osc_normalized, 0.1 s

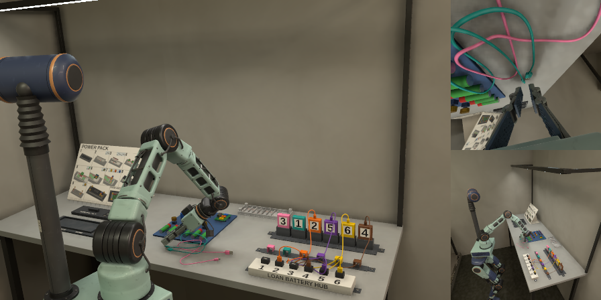R 450 298 890, -32 71 -63, -91 -41 0, 19. Base. Camera -588 -906 1644, 73 63 -26, 64 -77 -6

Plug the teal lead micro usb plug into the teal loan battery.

[-0.005, 0.012, -0.020, 0.004, 0.005, -0.003, 0.72, 0.000, 0.000, 0.000]
